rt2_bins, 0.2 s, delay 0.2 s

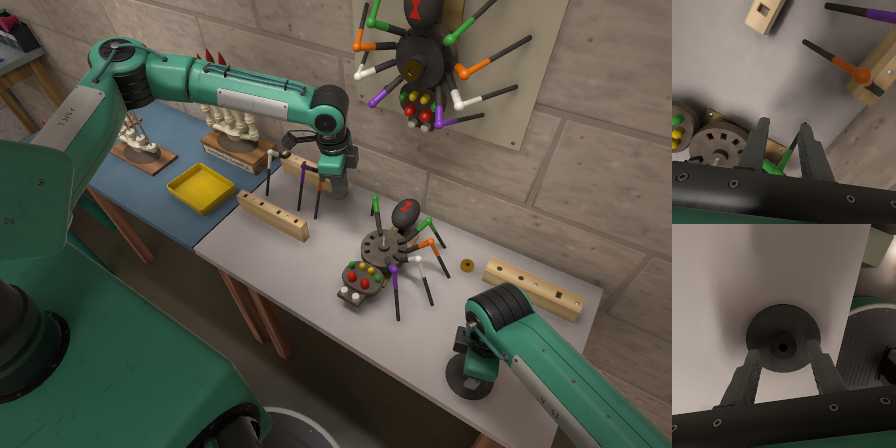R 440 -318 44, 0 0 -100, -97 -25 0, 48. L 623 83 142, 2 -3 -100, 93 36 1, 30. Base. Camera 103 -323 801, 50 41 -76, 56 -82 -8

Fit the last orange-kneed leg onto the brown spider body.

0 128 128 128 128 128 128 144 141 144 129 128 128 181 186 128 128 128
